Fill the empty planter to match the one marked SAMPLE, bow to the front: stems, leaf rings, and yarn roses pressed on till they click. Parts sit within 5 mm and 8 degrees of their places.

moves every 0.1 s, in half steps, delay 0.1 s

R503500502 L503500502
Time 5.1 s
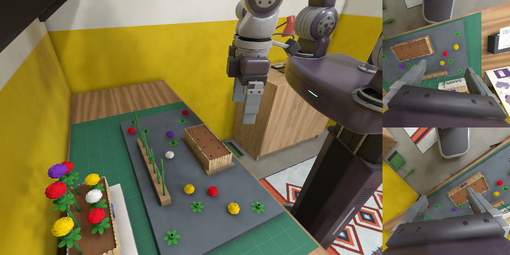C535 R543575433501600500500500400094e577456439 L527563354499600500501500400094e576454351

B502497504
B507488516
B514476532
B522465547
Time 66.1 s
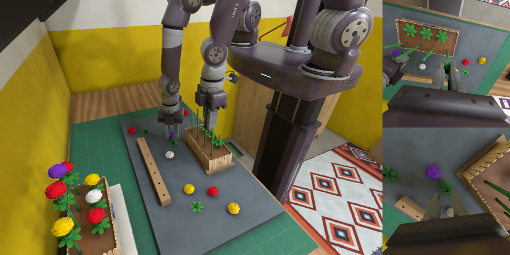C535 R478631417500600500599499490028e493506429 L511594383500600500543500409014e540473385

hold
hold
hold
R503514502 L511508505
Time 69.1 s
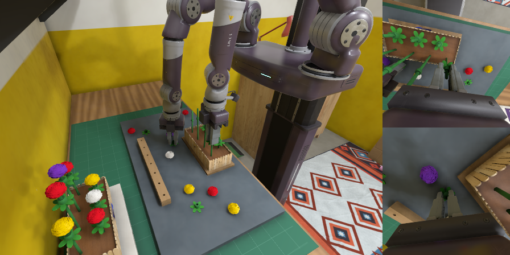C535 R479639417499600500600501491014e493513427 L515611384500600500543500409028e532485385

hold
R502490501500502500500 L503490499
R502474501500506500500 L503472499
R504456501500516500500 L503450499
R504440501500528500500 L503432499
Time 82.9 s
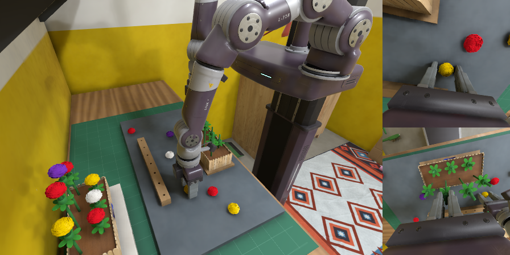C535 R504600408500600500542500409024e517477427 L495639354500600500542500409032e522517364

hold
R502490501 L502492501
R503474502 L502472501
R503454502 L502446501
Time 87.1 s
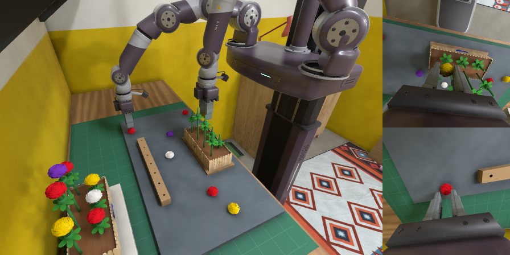C535 R428630437500600500542500409024e476523451 L512608420500600500543500410033e535485411

L503520499
L503520499
L502518501
L503518499
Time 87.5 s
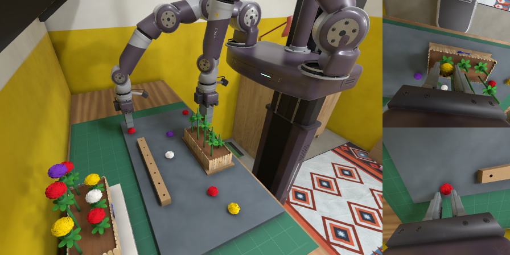C535 R428630437500600500542500409024e476523451 L511613420500600500543500410033e533489411

L503518499
L503514499
hold
L504504498
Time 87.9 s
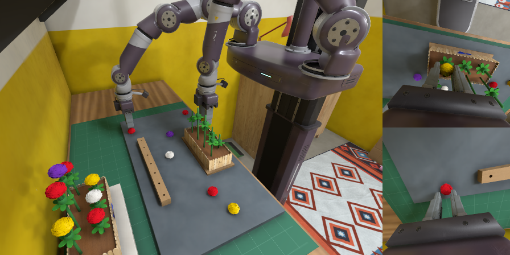C535 R428629437500600500542500409024e476523451 L511614420500600500543500410033e532490412

L504498498
L504498498
R503496499
L503498499
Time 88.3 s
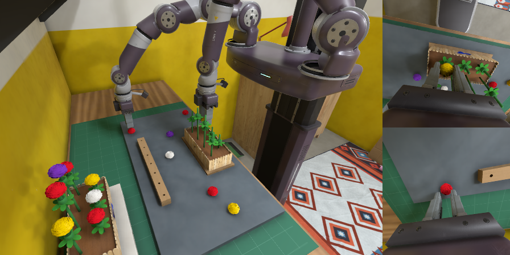C535 R428630437500600500542500409024e476523451 L511613420500600500543500410033e533490412

hold
hold
L503498499500500500510
hold
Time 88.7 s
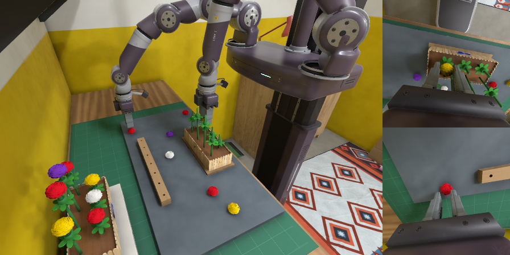C535 R428630437500600500542500409024e476523451 L511613420500600499543499410043e533490412

L503494499
L503478499
L503456499
L503426499502496501500
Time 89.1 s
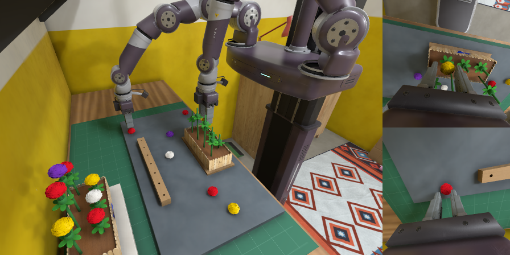C535 R428630437500600500542500409024e476523451 L511609420500600499543499410043e534486411

L501402498502490501500
L496396495500486500500
L486408489498484499500
L463440473498484499500
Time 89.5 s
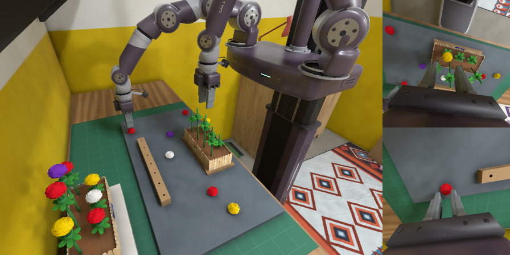C535 R428629437500600500542500409024e476523451 L510589419499600500551501414043e543471406

L436472456499484497500
L417494444499484497500
L411508439500484500500
L411522439499482502500
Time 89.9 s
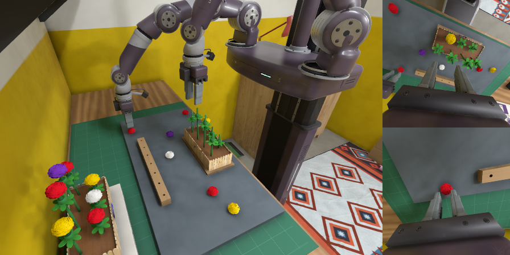C535 R428630437500600500542500409024e476523451 L494586409501600500560500420043e536474400

L418538442499480502500
L432562451499480502500
L444584461499480502500
L463600473499480502500
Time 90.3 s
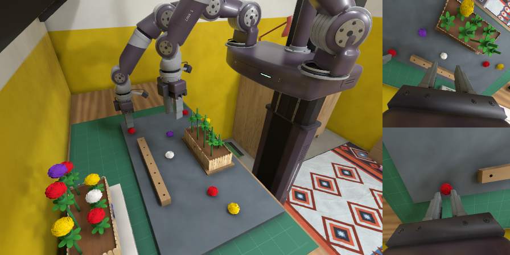C535 R428630437500600500542500409024e476522451 L479598398501600500571499429043e524489394

L478608483499482504500
L491610492499484504500
L498606496499484504500
L501586498501488503500
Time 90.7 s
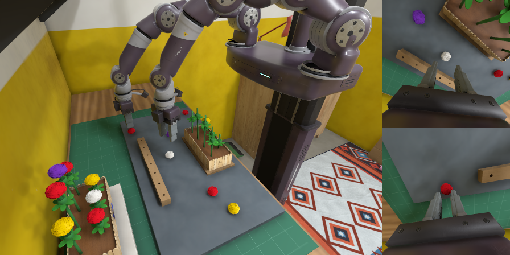C535 R428630437500600500542500409024e476522451 L475621396501600500579499439043e518508393

L503562499501492503500
L503532499
hold
hold
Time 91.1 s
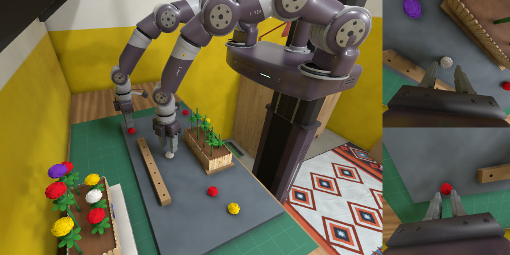C535 R428630437500600500542500409024e476522451 L475629396500600500581500442043e516515393

hold
L503508499500498500500
L503520499
L503530499
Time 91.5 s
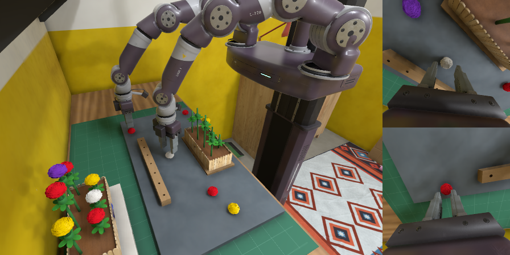C535 R428630437500600500542500409024e476522451 L475631396500600500582500442043e516517393

L503536499499500502500
L503534499
L503524499
L503512499
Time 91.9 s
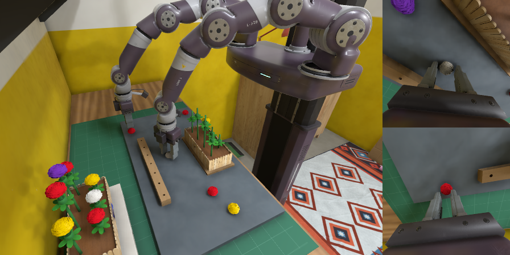C535 R428630437500600500542500409024e476522451 L475638396500600500582500442043e516524393

hold
hold
hold
L503498499500500500460
L503498499500500500460
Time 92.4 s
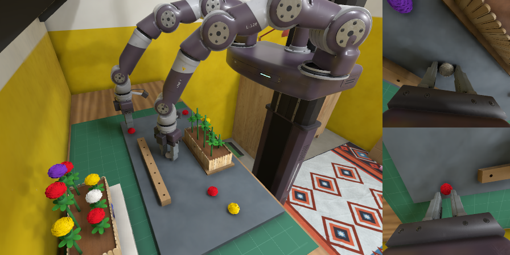C535 R428630437500600500542500409024e476522451 L475639396500600500582500442040e516524393

L503498499500500500460
hold
L501488498
L503470499500502500500
L503442499500506500500
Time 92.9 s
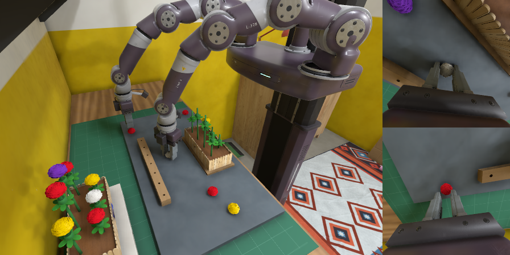C535 R428630437500600500542500409024e476522451 L475637396500600500582500442033e516522393

L503416499500510500500
L503400499500512500500
L503392499501512498500
L507390500499514497500
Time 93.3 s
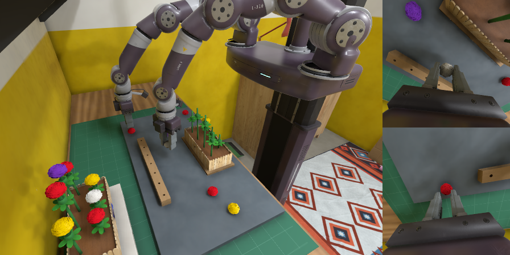C535 R428630437500600500542500409024e476522451 L475620396499600500577501437033e519504393

L512390500499516497500
L521394504499516497500
L535396508501516498500
L554408512501518498500
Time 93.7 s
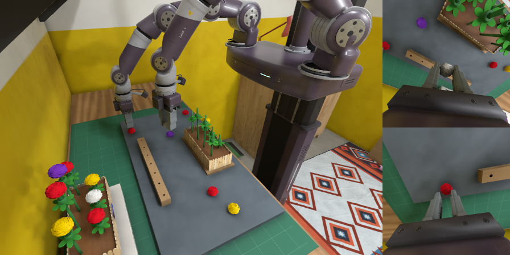C535 R428630437500600500542500409024e476523451 L478598397499600500570501429033e526486393

L573422516499518497500
L588444522499518497500
L601464525499516497500
L604480527501514498500
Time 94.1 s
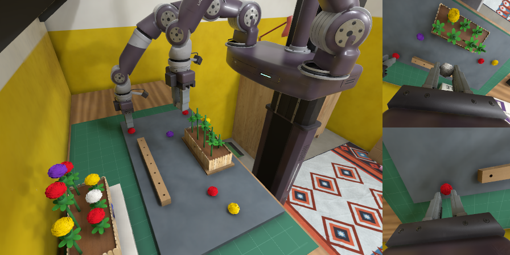C535 R428630437500600500542500409024e476523451 L493584401499600500560501420033e539471396

L607490527501514498500
L595508523499514497500
L573532516499514497500
L544560509501514498500
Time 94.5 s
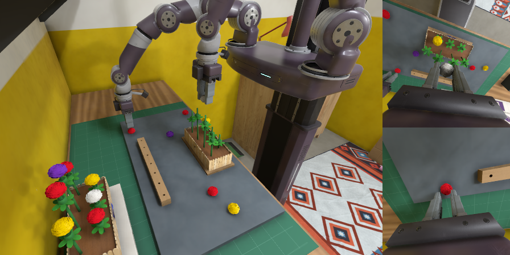C535 R428629437500600500542500409024e476523451 L513584406499600499552500415033e547467399

L518584505501514498500
L506586502501512498500
L503568499502510501500
L503540499
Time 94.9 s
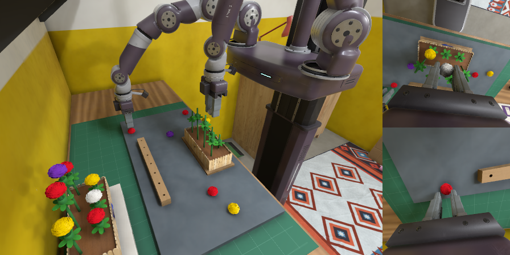C535 R428630437500600500542500409024e476523451 L516600407501600500544499410033e538478401

L504514501
hold
hold
hold
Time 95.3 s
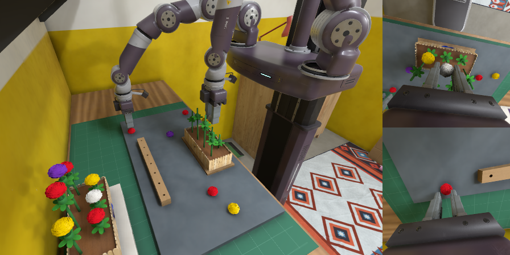C535 R428629437500600500542500409024e476523451 L516603407500600500543500410033e538480402

R501498498500500500519 L504510501
R503500499 L509520501
R503508499 L509522501
R504516501 L504522501
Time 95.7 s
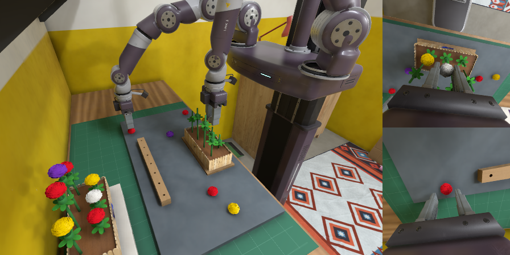C535 R428630437500600500542500409043e476524451 L517606407500600500543500410033e536482402

R503528499499502502500 L503522499
R503536499 L503522499
R503534499 L503520499
R503522499500500500500 L501518498
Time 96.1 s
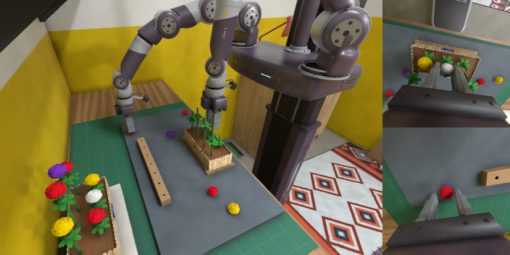C535 R428637437500600500541500409043e476530451 L517611407500600500543500410033e534487403

R503510499 L501518498
L503518499
hold
hold
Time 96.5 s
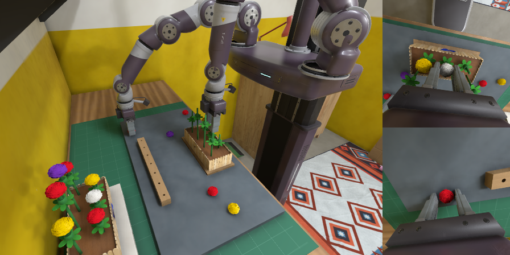C535 R428639437500600500541500409043e476532451 L517614408500600500543500410033e533488403

L504504498
L504498498
R501498498 L503496499
hold
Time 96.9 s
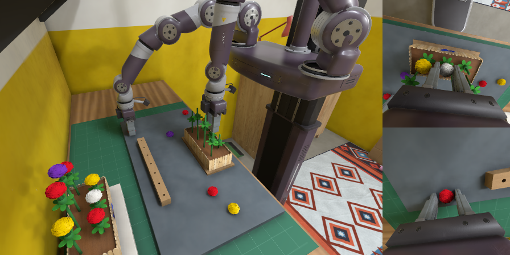C535 R428639437500600500541500409043e476532451 L517614407500600500543500410033e533488403

hold
L503498499
R503498499500500500460 L503498499500500500510
R503498499500500500460 L501498498500500500508
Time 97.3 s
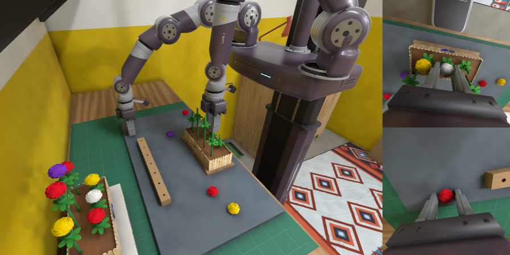C535 R428639437500600500541500409043e476532451 L517613407500600500543500410033e533488403

R503498499500500500462
hold
R503494499 L503496499
R506478499 L503480499
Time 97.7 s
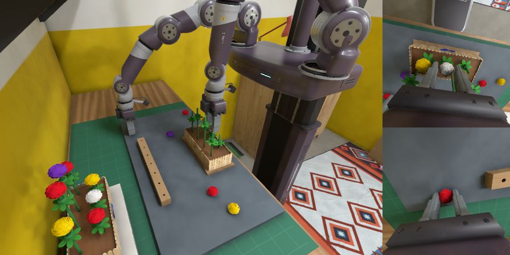C535 R428639437500600500541500409033e476532451 L517613407500600500543500410041e533488403

R510458495 L503460499
R534436484 L504432498
R560424474 L505410492
R577422466 L508400477
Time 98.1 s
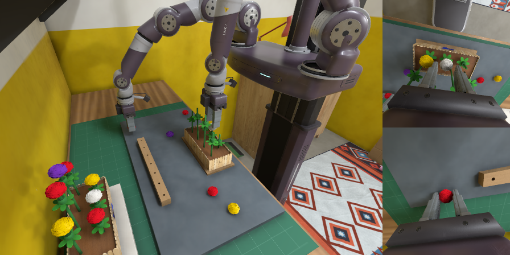C535 R432630435499600500541500409033e477516449 L517603407500600500543500410041e540477401

R584430462 L511408462
R590438461 L513440437
R593442460 L515474414
R594444458 L514510404498502499500
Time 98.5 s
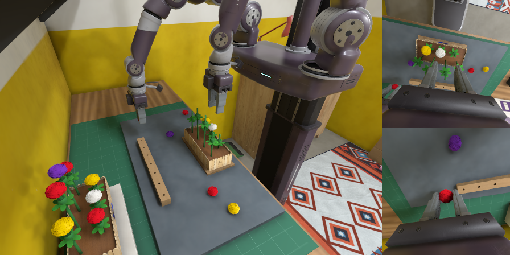C535 R450616428499600500541501409033e486498442 L519587397500600501543501410041e548466392

R594444458 L517534404
R594446458 L518548407
R593446460 L517554408
R593446460 L517556408499500502500
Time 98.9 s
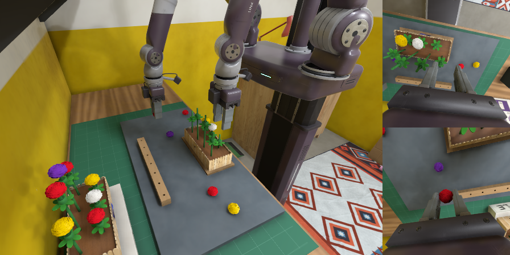C535 R468604419499600500541501409033e499484437 L521595377500600501542501409041e543472379

R594444458 L518556409
R594446458 L518556409
R594446458 L517560411
R594446458 L516562413
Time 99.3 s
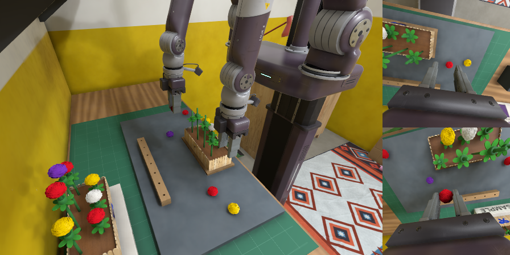C535 R487593410499600500541501409033e513473434 L525607359500600501542501409041e540483363

R593444460499498497500 L515564414
R593444460 L515568422
R593448460 L513572432
R592460462 L508562455
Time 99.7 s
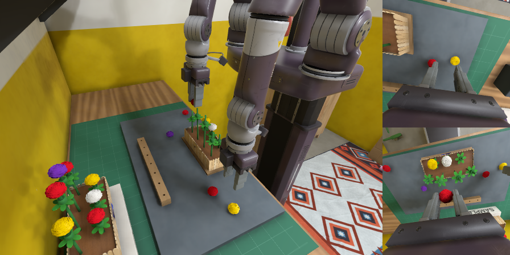C535 R506582402498600500542501409033e528464433 L527621341500600501542501409041e540497349

R585482465 L505546477
R565524473498500496500 L503526492
R541564484
R520592491
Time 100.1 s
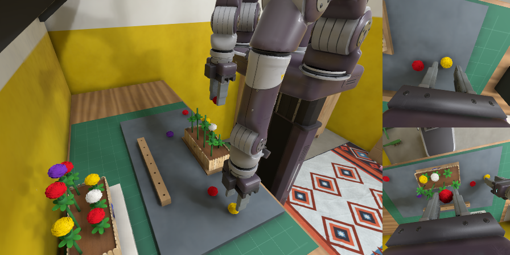C535 R521582395499600500542501409033e534467428 L528629337500600500542500409041e540504346

R507602497
R502586501
R501558503
R502530504
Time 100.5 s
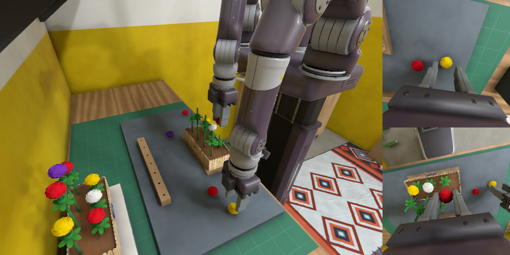C535 R522601394500600500542500409033e531479418 L528629336500600500542500409041e540503346

hold
hold
hold
hold
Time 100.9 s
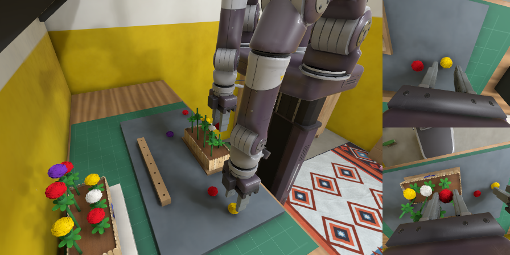C535 R522603394500600500542500409033e531480418 L528629336500600500542500409041e540503346

hold
R499498504 L501498503
L499498504
R499500504
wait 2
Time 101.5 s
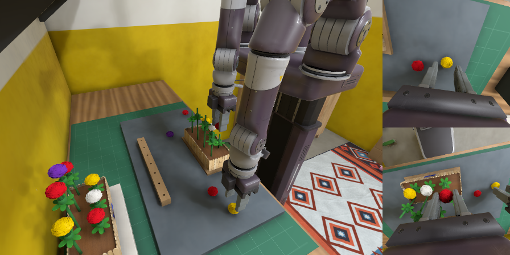C535 R522603395500600500542500409033e531480418 L528629337500600500542500409041e540503346

hold
R504510505 L501506503
R506520509 L502518501
R506524509 L502530501
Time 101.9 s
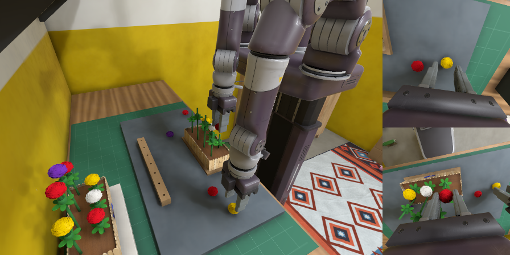C535 R523606395500600500542500409033e530482417 L528631337500600500542500409041e539505346

R503522502 L502534501
R502522501 L502532501
R502522504 L501524503
R501520503 L501512503
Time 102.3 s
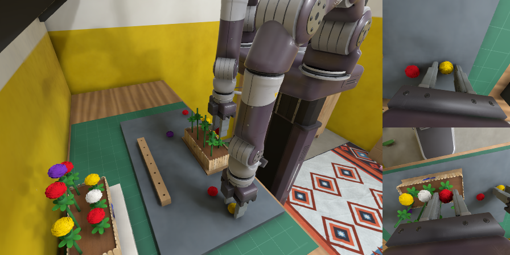C535 R523611395500600500542500409033e530486415 L528638336500600500542500409041e538512345

R502518501
R502518501
R503518502
R502518504
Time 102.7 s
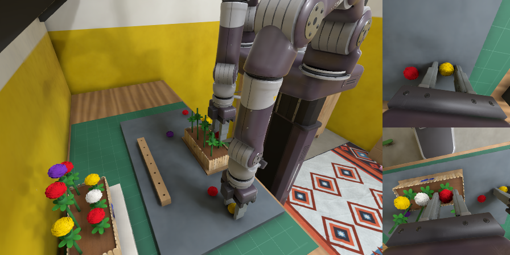C535 R523613395500600499542500409033e530489413 L528639337500600500542500409041e538512345

R501514506
R499508504
R499502504
R502500504
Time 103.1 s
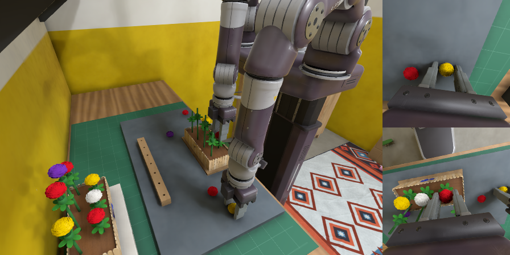C535 R523613395500600500542500409033e530489413 L528639337500600500542500409041e538513345

R502500504
hold
hold
R501500503500500500510 L501498503500500500460
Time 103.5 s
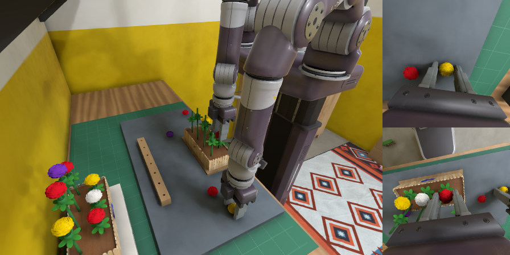C535 R523613395500600500542500409033e530488413 L528639337500600500542500409041e538512345

R501500503500500500508
hold
hold
R502494501 L501494503
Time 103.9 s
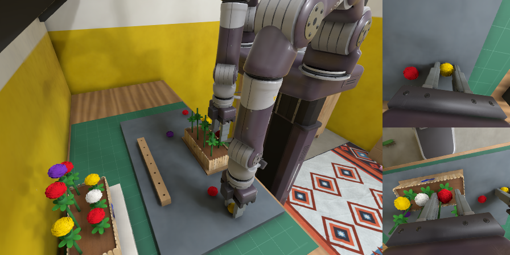C535 R523613395500600500542500409041e530489413 L528639337500600500542500409032e538512345

R502480501 L501480503
R499460504 L501462503
R497436515 L498436511
R490424530 L496416521
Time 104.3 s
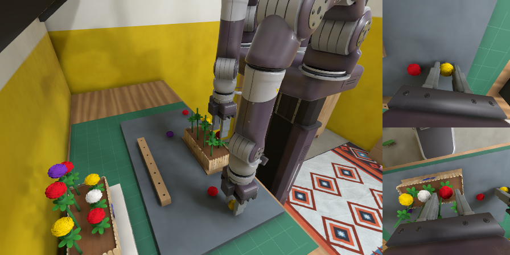C535 R523606396500600500542500409041e531482417 L528631337499600500542500409032e539505346

R479442558 L492408538
R469470585 L486412551
R462498599 L480420563
R460514605 L479430572
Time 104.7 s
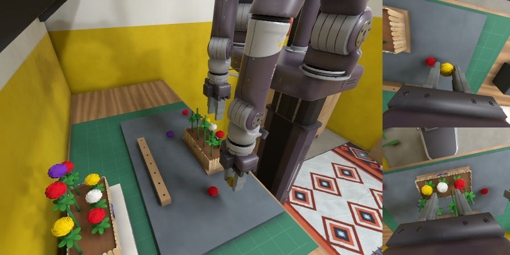C535 R517598411500600499542499409041e526473428 L525613346499600499542500409032e540488356

R461526604502500501500 L476440580501500498500
R461532604e446522546 L475446586e495472540
R462534602e435528546 L474452591e497460570
R462532602e427528550 L475456593e505468573
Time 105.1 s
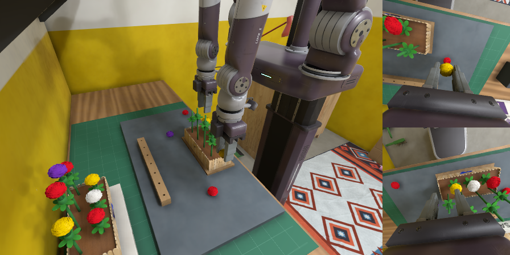C535 R509605431500600500542500409041e513477436 L520602363500600499542500409032e540478371

R461530601e428530563 L473460592501500498500
R460532603 L475462586
R462534602502502504500 L481470569
R463536600 L487478549
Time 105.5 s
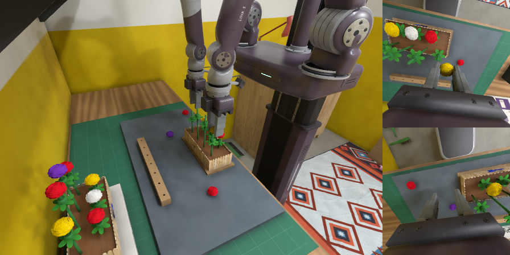C535 R501611452501600499542498409041e499484452 L515594381500600499542499409032e541472383

R464538599503500502500 L495488526
R467542595
R467548591503500502500
R471554581
